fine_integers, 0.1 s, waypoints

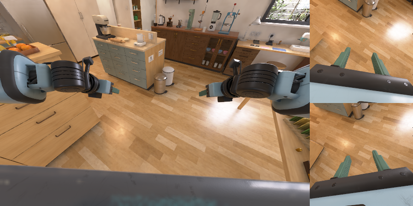R 492 -223 362, 66 10 -75, 14 -99 -1, 60. L 492 237 361, 66 -9 -74, -13 -99 0, 60. Base. Head 3 45. Camera 114 5 671, 70 4 -71, 5 -100 0
49159,-22349,36249,-28768,-2004,-10937,5958,49159,23651,36119,28836,-1868,11093,5963,0,0,0,508,7911

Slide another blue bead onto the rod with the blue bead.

49016,-22379,36278,-28706,-2009,-11068,5958,49055,23601,36166,28862,-1840,11054,5963,2741,527,-253,523,7884
